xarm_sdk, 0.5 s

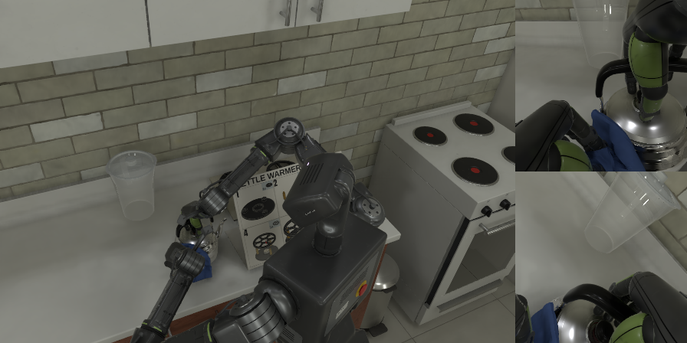R 489 4 111, -2 -1 -100, 99 -13 -2, 33, tips 15 23 125, 21 71 126, 4 71 125, -13 71 122, -28 73 109. L 441 64 69, 7 -52 -85, -99 -14 1, 3, tips 7 -36 125, 20 -49 125, 4 -57 128, -13 -48 122, -28 -48 109. Base. Camera -308 676 1206, 49 -60 -63, -75 -66 5
right.set_servo_cartesian([489.0, 3.9, 111.3, -179.0, 0.9, 82.4])
right.set_gripper_position(293)
right.move_thumb(14.9, 23.1, 124.5)
right.move_index(21.0, 71.0, 125.5)
right.move_middle(3.8, 71.3, 124.9)
right.move_ring(-12.7, 71.2, 121.7)
right.move_little(-27.7, 73.3, 108.9)
left.set_servo_cartesian([441.4, 64.0, 68.6, 179.4, -31.3, -81.4])
left.set_gripper_position(24)
left.move_thumb(7.5, -35.6, 124.9)
left.move_index(20.0, -49.4, 125.3)
left.move_middle(3.5, -57.2, 128.1)
left.move_ring(-13.1, -48.4, 121.9)
left.move_little(-27.9, -48.4, 109.4)
base.move(0.0, 0.0, 0.0)

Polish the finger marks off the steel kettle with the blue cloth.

right.set_servo_cartesian([484.9, 3.6, 97.9, -177.1, 0.7, 82.7])
right.set_gripper_position(345)
right.move_thumb(15.1, 22.4, 124.5)
right.move_index(20.6, 71.0, 125.6)
right.move_middle(4.2, 83.4, 130.0)
right.move_little(-27.8, 73.3, 108.9)
left.set_servo_cartesian([435.0, 56.8, 67.7, 179.3, -31.2, -81.3])
left.set_gripper_position(0)
left.move_thumb(17.5, -66.2, 112.9)
left.move_index(18.9, -34.4, 118.5)
left.move_middle(4.7, -44.0, 121.5)
left.move_ring(-12.7, -46.9, 121.2)
base.move(-0.2, 0.2, 0.0)
